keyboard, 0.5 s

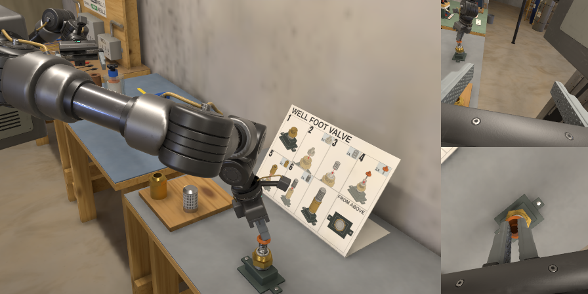R 117 678 809, 34 94 4, 12 0 -99, 11. L -402 411 1229, 35 22 -91, -93 -4 -36, 110. Camera 1601, 1 48 88, 100 -2 0

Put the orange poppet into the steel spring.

R> a1 f8 z17
